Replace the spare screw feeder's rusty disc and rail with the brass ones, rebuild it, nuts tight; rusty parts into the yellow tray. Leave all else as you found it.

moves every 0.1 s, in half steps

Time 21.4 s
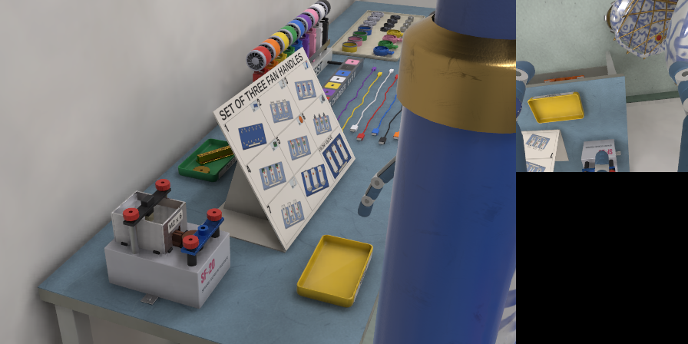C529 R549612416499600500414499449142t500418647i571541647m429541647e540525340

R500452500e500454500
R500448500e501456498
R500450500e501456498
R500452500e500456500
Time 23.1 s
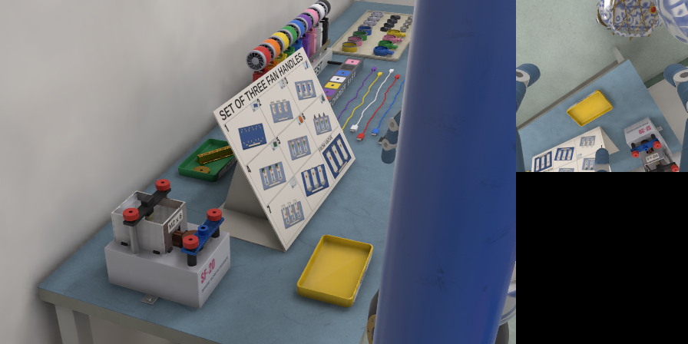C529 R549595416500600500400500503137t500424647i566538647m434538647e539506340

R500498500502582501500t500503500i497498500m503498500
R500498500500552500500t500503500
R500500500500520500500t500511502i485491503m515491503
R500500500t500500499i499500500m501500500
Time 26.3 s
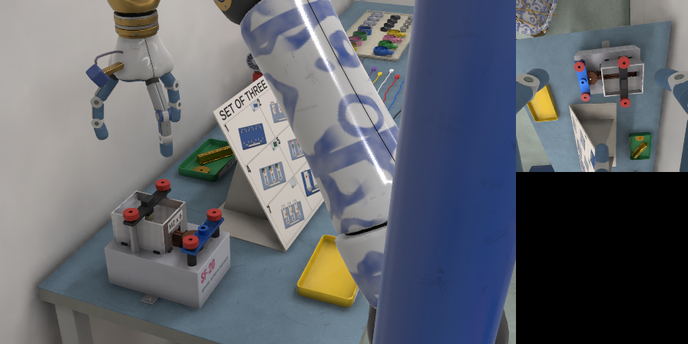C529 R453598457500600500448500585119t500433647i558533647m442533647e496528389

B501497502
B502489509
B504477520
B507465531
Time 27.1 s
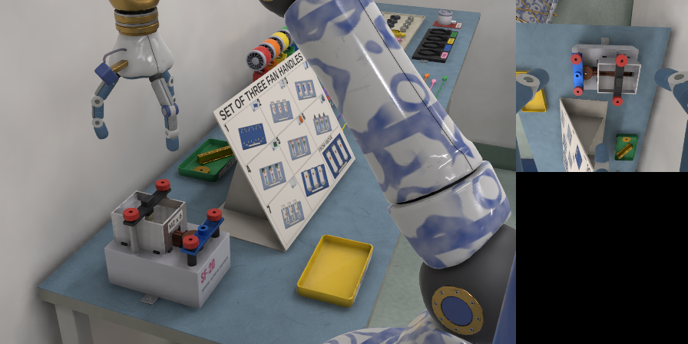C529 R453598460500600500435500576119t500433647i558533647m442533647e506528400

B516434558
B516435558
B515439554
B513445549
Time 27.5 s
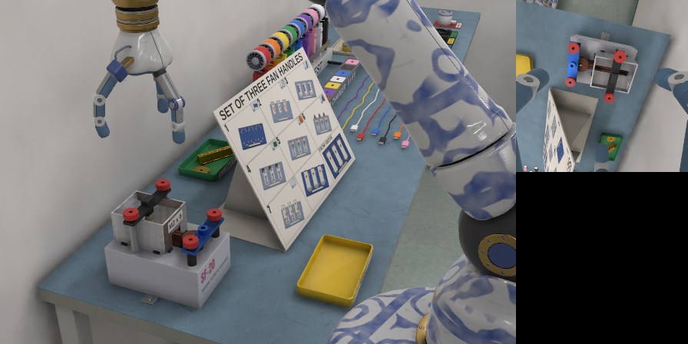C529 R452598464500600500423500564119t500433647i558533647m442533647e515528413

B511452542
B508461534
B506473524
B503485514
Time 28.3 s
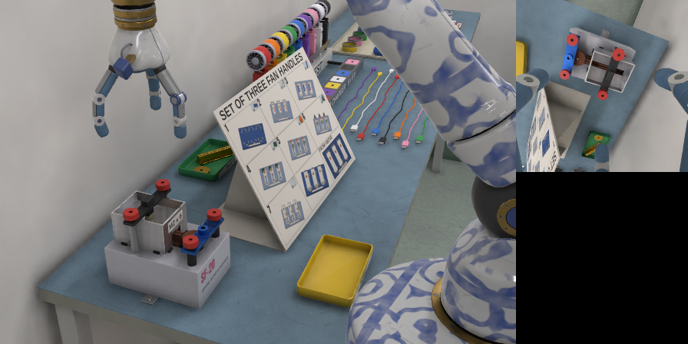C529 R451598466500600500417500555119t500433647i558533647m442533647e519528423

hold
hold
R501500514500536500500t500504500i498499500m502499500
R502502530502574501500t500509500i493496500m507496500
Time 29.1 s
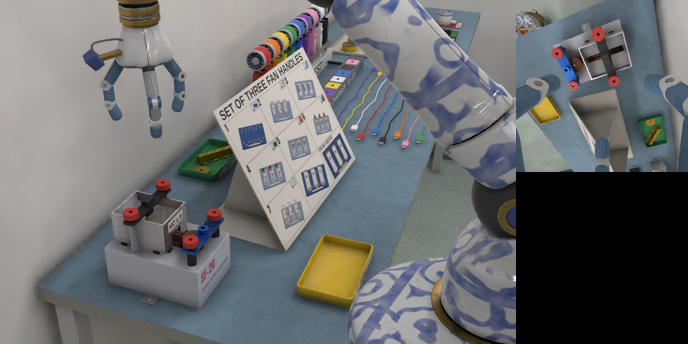C529 R451599474500600500477500597094t500445647i547527647m453528647e515533425

R502520530502592501500t500504500i490494500m510494500
R500524525502590501500t500506500i490494500m510494500
R501526523502590501500t500507500i489494500m510494500
R500530521502592501500t500510500i489494500m511494500
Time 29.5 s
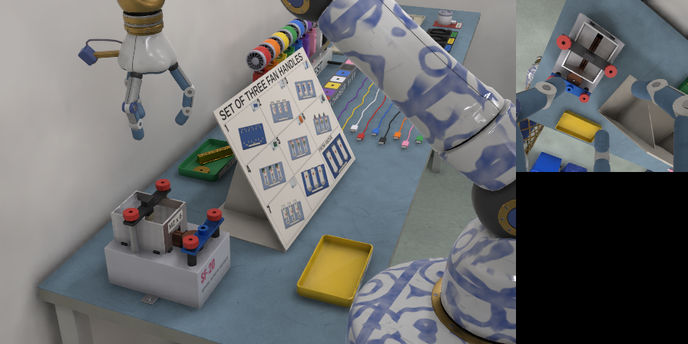C529 R451604480500600500541500591072t500451647i536520647m464521647e512537427

R500532516502592501500t500512500i489494500m511494500
R501534512502592501500t500512500i489494500m511494500
R501534510502592501500t500512500i495497500m505497500
R502534508502592501500t500512500i495497500m505497500
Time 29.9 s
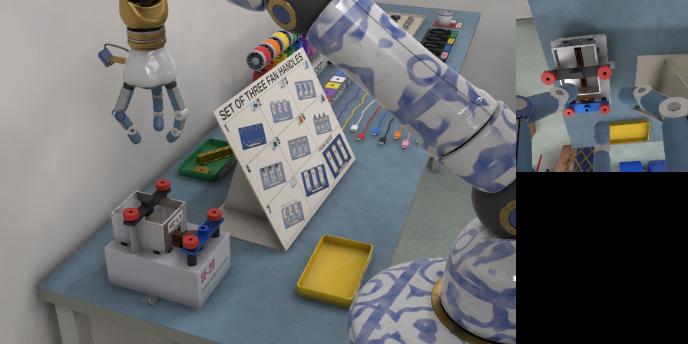C529 R451611483500600500589500546044t500465647i524514647m476514647e508541426

R501534507502592501500t500504499i493496498m507496498
R500536504502592501500t500518493i474485486m526485486
R501536503502592501500t500504500i499500500m501500500
R500536500502592501500t500511497i489494495m511494495
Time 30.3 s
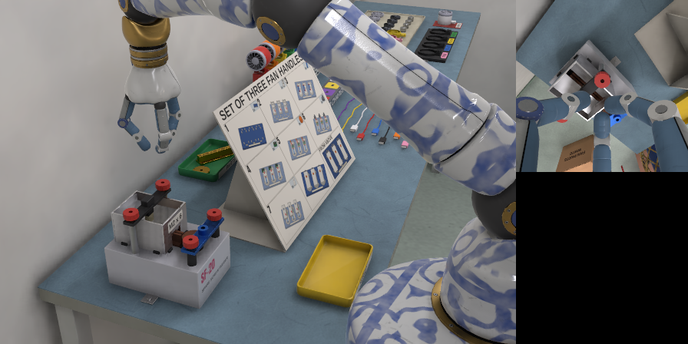C529 R452619484500600500598500481010t500480643i508505640m492505640e505545425

R500536500501592503500t500495503i513507506m487507506
R500536500502588501500
R500522500502556501500t500495503
R501508498500522500500i505503502
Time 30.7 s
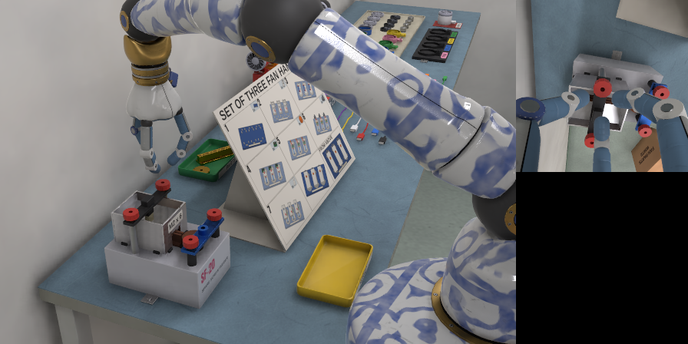C529 R451626484500600500572500431030t500476646i519511646m481511646e502548423

hold
hold
R502520501
R502540501
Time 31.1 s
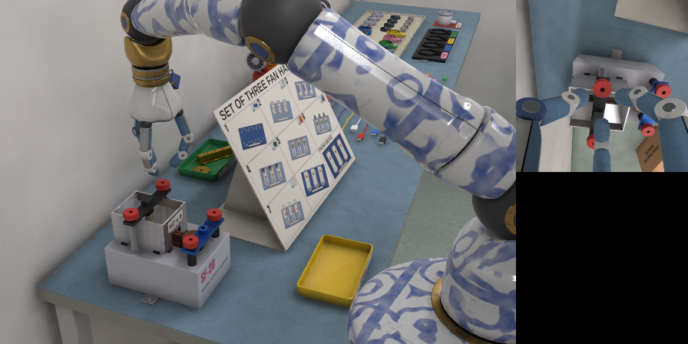C529 R452627484500600500571500430032t500476647i521512647m479512646e502548423

R501542503
R500530500
R502526501
R500522500
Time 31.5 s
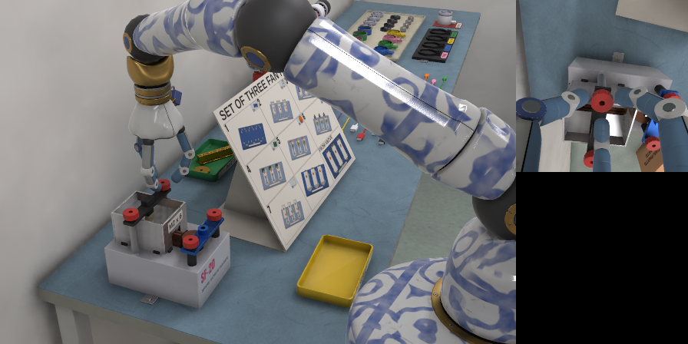C529 R452635484500600500571500430032t500476647i521512647m479512646e500551423

R500514500
hold
hold
hold
Rt500506500i495497500m504498500
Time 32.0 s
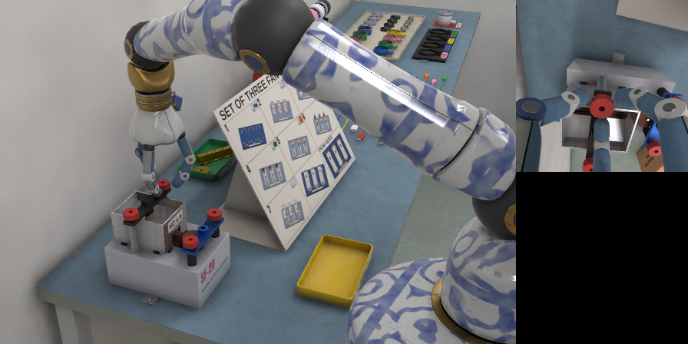C529 R452637484500600500571500430032t500476647i521512647m479512646e500552423

hold
R502498501500498500500t500506500
Rt500501499i495497499m504498500
Rt500500499i499500499m504498500
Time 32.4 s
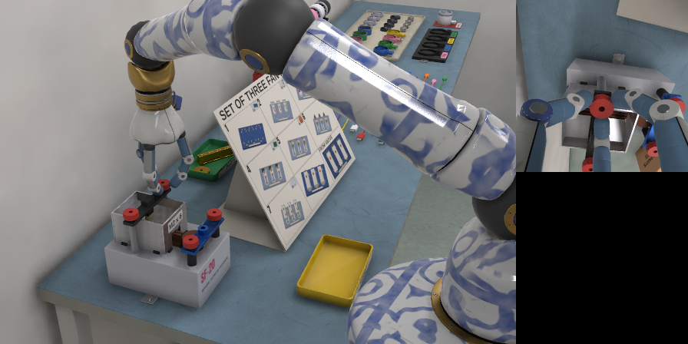C529 R452636485500600500572500431024t500480647i517510647m483510646e500552424

R500500500500492500500m504498500
R500500500500456500500t500506498i494497497m504498498e502498501
R500500500498416499500t500512496i486492494m510494494
R500500500498394499500t500514494i483489491m514492491
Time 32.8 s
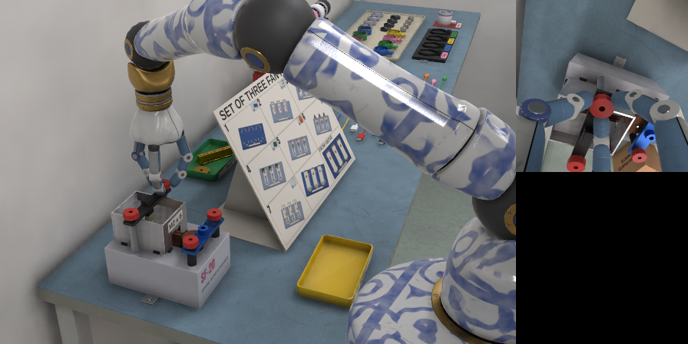C529 R452637484500600500589500455021t500481646i516510646m484508646e501551424

R500498500498388499500t500514494i483488490m516492491
R500498500500386500500t500515492i482486488m519491489
R500498500500386500500t500516492i481486488m519491489
R500498500498388499500i481485488
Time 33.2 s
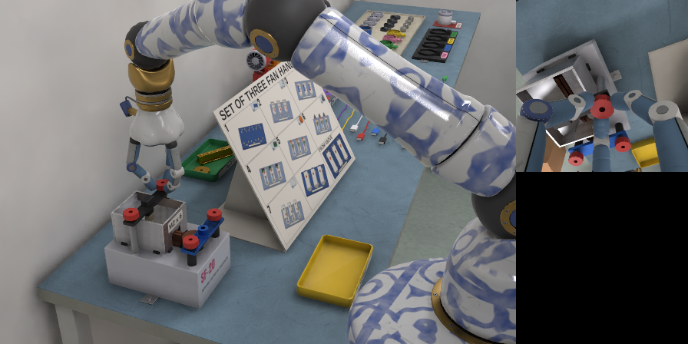C529 R452636485500600500594500534020t500482646i515510646m484508646e504548428

R500498500498388499500
R500498500498388499500
R500498500498386499500
R500498500498386499500
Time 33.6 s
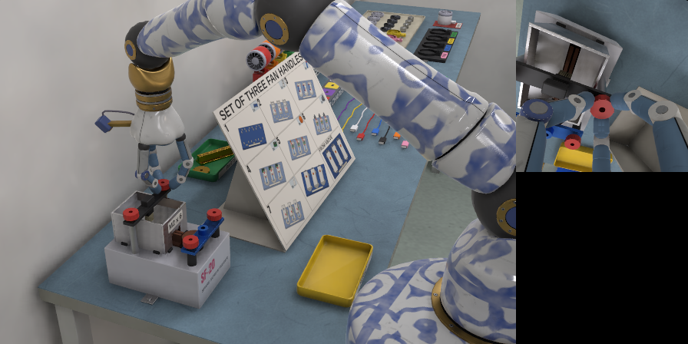C529 R452636485500600500540500591019t500482646i515510646m484508646e507547432

R500498500498388499500t500515493m520491489
R500498500498388499500
R498498499498388499500
R498498499498388499500
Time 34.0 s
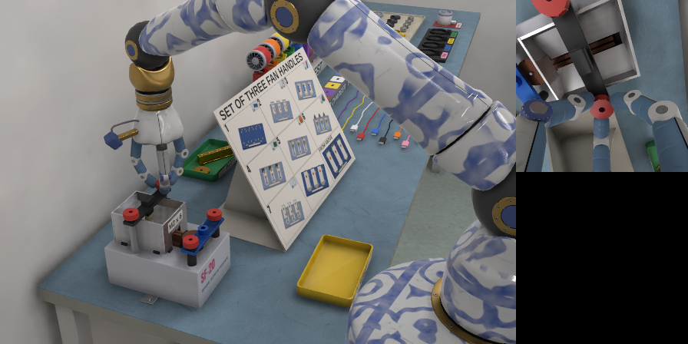C529 R452636485500600500462500592019t500482646i515510646m484508646e510546436

R500498500498394499500
R501500498500432500500i482485488m520492488
R501500498500474500500
Rt500513494i485486490m518494491
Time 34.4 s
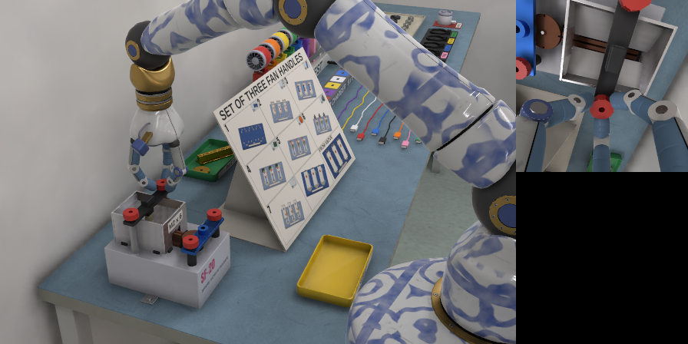C529 R452636485500600501422500562019t500482646i515509646m485508646e512545438

Rt500515493i483485489m519492489
R501498498500492500500i482485488m520492489
R500500500498456499500
R498500499498416499500
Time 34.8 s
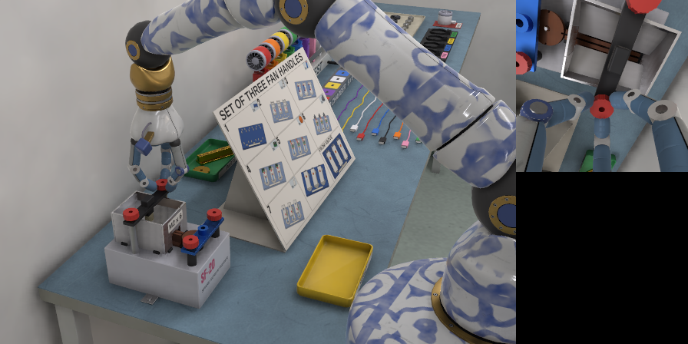C529 R452636485500600500415500552019t500482646i515509646m485509646e512545439

R499498497498392499500
R499498497500386500500
R501500498500388500500
R501498498498388499500
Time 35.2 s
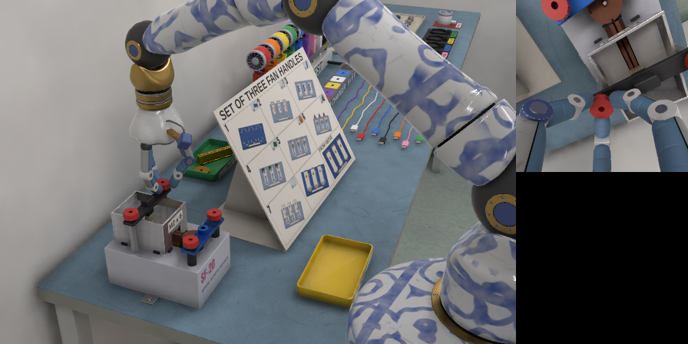C529 R452636485500600500403500476019t500482646i515508646m485509646e515545443

R500498500498388499500
R500498500498386499500
R501498498500386500500
R500498500500388500500
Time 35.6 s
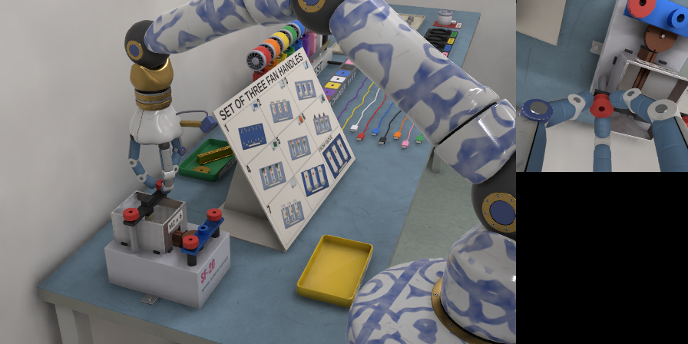C529 R452636485500600500451500413019t500482646i516508646m486509646e518547447

R500498500500388500500
R500498500500388500500t500516492i480487488m518491489
R500498500498388499500
R500498500498388499500
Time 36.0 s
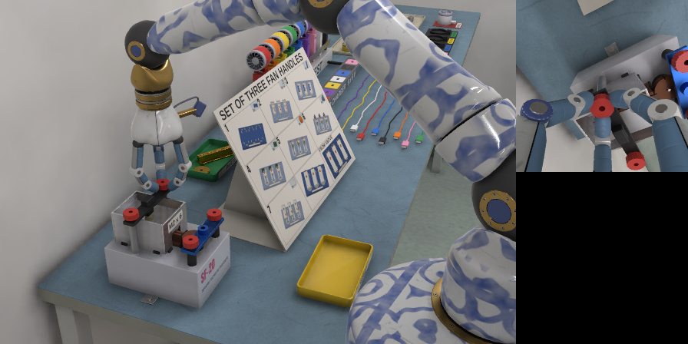C529 R452636485501600500529500404019t500482646i516508647m486509646e521548451

R500498500499386502500
R500498500499394502500
R499498502500432500500
R497498501500474500500
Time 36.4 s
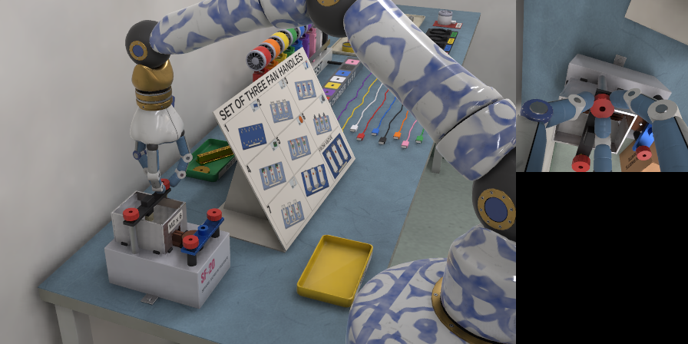C529 R452636485500600500583500444019t500482646i516509647m486509646e523550454

hold
Ri480486487m517489489
R500500500500500500500
hold
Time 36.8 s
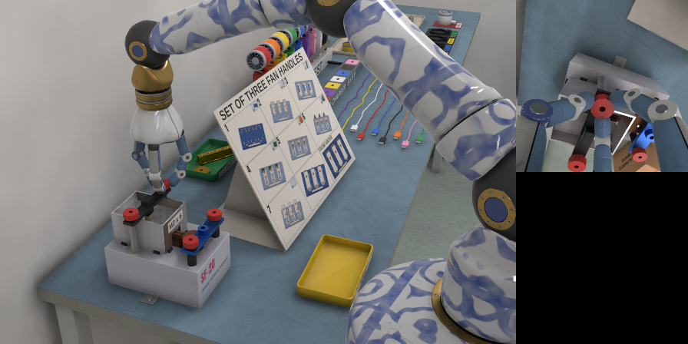C529 R452636485500600500585500447019t500482646i516509647m486509646e523550454

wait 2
Rt500513494i482489489m515491491
R497498501499502502500t500505498i492495496m507496497
Rt500499500i501500500m499500500
R497498501500510500500i501500500m499500500
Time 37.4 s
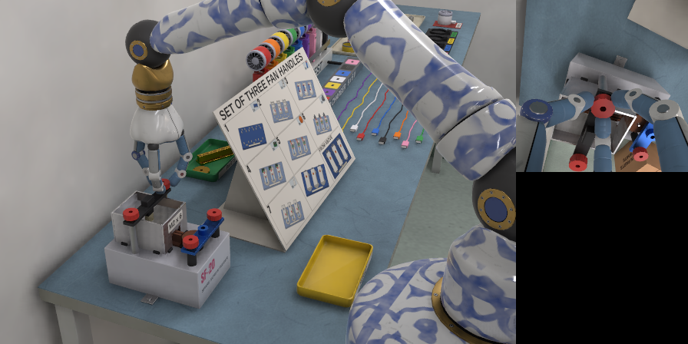C529 R452636485500600500584500446021t500482646i517510647m485510646e523550454

R500500500500548500500t500498500i501500500m499500500
R500500500500590500500t500498500i501500500m499500500
R500500500500614500500t500497500i501501499m498501499
R500500500500618500500
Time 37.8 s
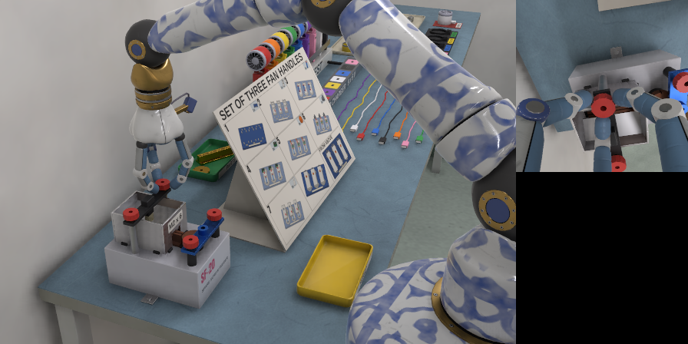C529 R451636485500600500535500406027t500479646i520510647m483511646e521548452

R500500500502620501500
R500498500502620501500m499500500
R501498498500620500500m499500501
R502500501500618500500t500499500m499500501
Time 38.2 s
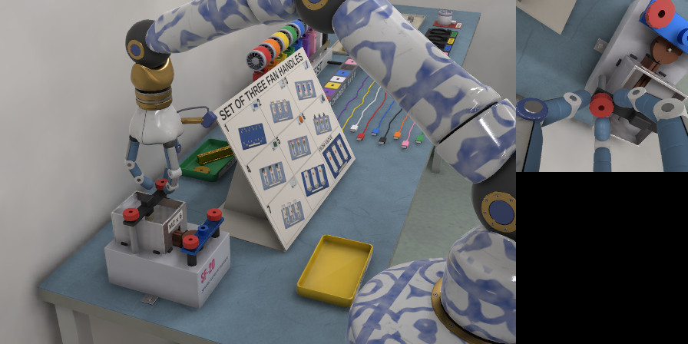C529 R452636485500600500451500413028t500478646i520511646m481511646e519546448

R502500501500618500500m499500501
R500498500500620500500
R500498500500620500500m499500500
R500500500500620500500
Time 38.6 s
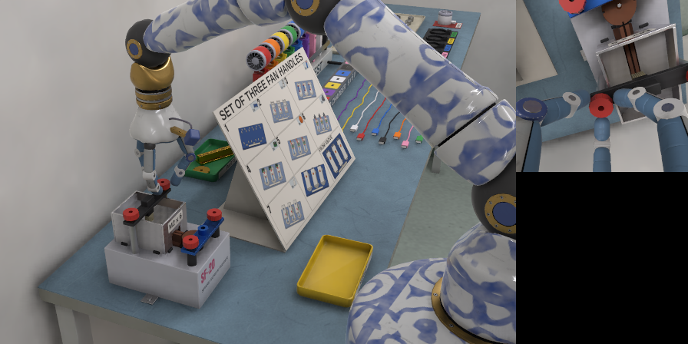C529 R452636485500600500402500480030t500477646i520511646m480511647e516546443

R500500500500620500500
R500500500500618500500
R500498500503618499500
R503500499503620499500
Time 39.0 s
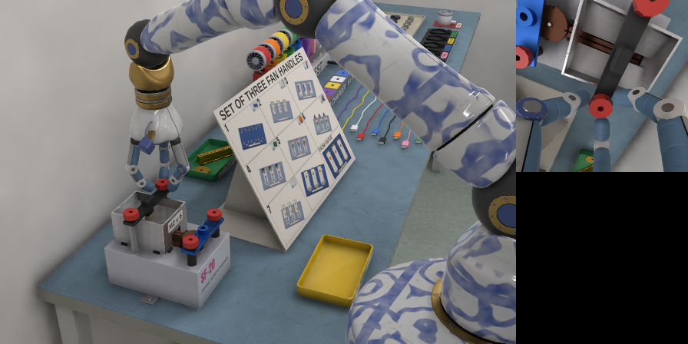C529 R451636485500600500421500561030t500477646i520511646m480511646e512545439

R501500498502620501500
R500500500502620501500
R500498500500618500500
R500498500502618501500
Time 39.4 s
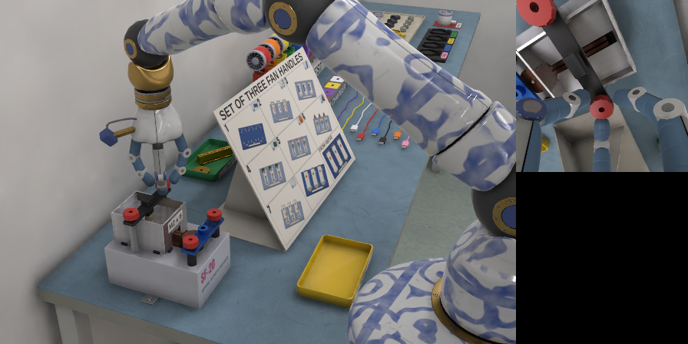C529 R451636485500600500494500600030t500477646i520511646m480511646e509546435

R502500501502620501500
R502500501502620501500
R500500500502620501500
R500500500502618501500
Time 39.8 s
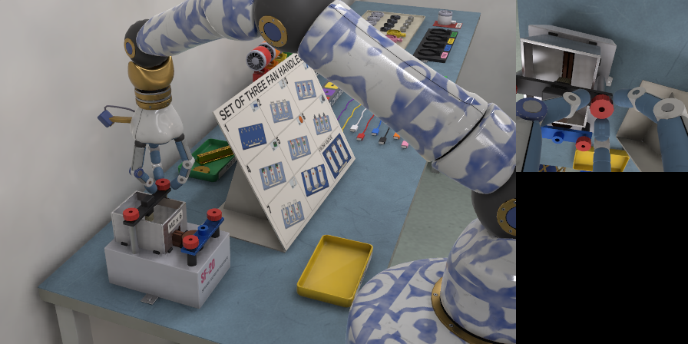C529 R452636485500600500572500569030t500477646i520511646m480511646e506547431

R500500500502618501500
R500498500502620501500
R500498500502620501500
R500500500502620501500
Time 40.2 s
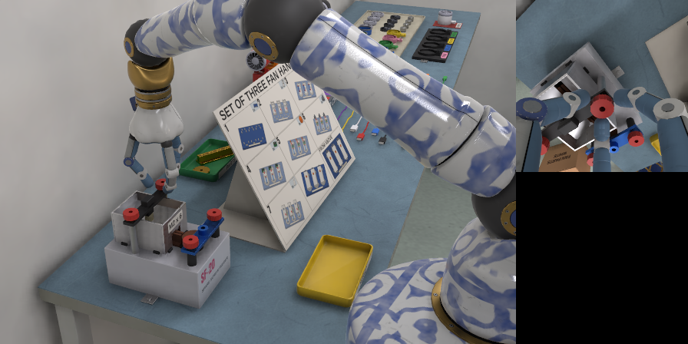C529 R451636485500600500600500491030t500477646i520511646m480511646e503549427

R501500498502620501500
R500500500502612501500
R502500501500572500500
hold
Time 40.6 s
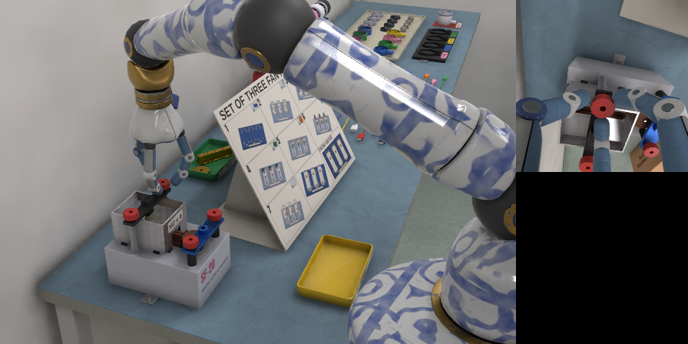C529 R452636485500600500574500433030t500477646i520511646m480511646e500551424

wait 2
R500498500t500502500i498499500m502499500
Rt500504500i496498500m504498500
Rt500504500
Rt500504500i496498500m504498500
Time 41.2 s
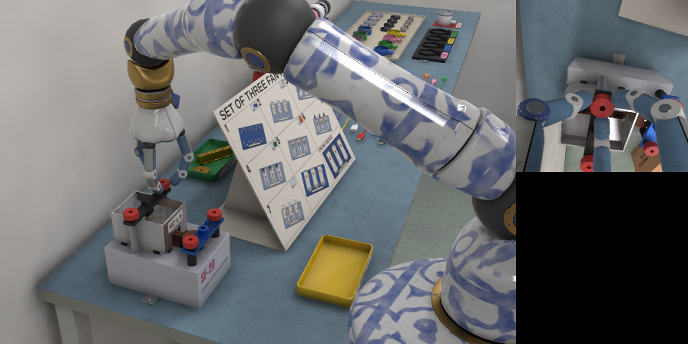C529 R452636485500600500575500433024t500480646i518510647m482510647e500551424

Rt500502500i500501500m501500500
R502498501500492500500t500505498i493496497m507496497
R502500501500452500500t500510496i486492493m513492493
R502500501500410500500t500511494i484491491m516491491
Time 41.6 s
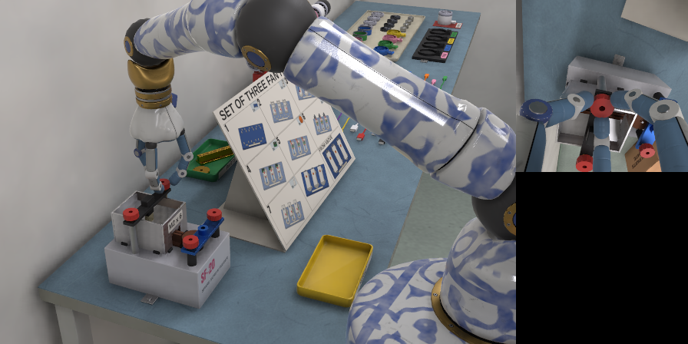C529 R452636485500600500578500438022t500481647i516510647m483510647e501551425

R500498500498386499500t500509495i488492493m514493492
R500498500498382499500t500510495i488491493m516494492
R500498500498380499500t500512494i487490492m518493491
R500498500500380500500i486489491
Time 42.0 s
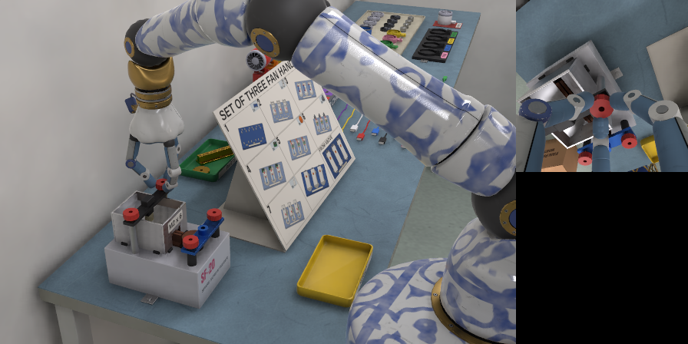C529 R452636485500600500597500523020t500482646i515509646m483508646e504548428

R500498500498380499500
R502498501498380499500
R502498501498380499500
R502498501498380499500
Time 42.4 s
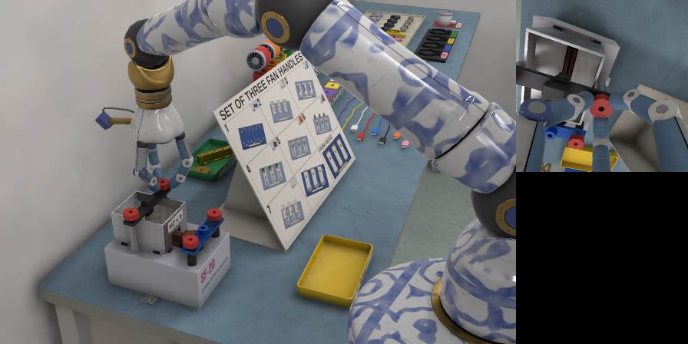C529 R452636485500600500546500589020t500482646i515508646m484508646e507546432

R500498500498380499500
R502498501498382499500
R502498501498382499500
R502498501498380499500
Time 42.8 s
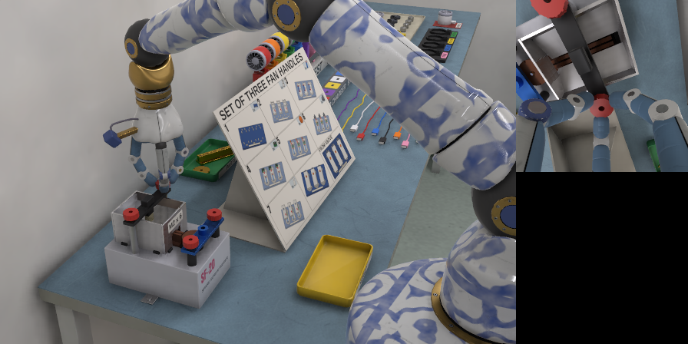C529 R452636485500600500463500593020t500482646i516508646m484508646e510545436

R502498501498380499500
R502498501498380499500
R502498501498380499500
R502498501498380499500
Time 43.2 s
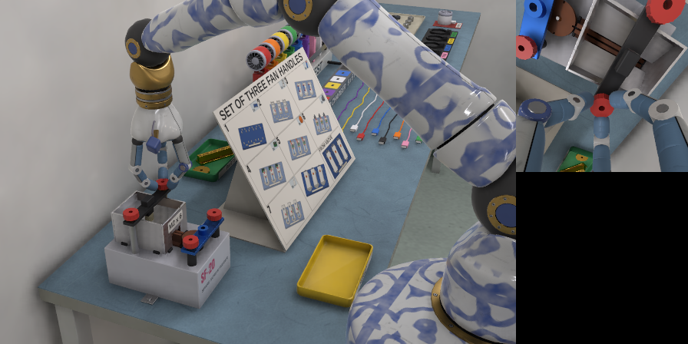C529 R452635485500600500405500532020t500482646i516508646m485508646e514545441

R501500503498382499500
R501500503498382499500
R502498501500380500500
R500498500500380500500
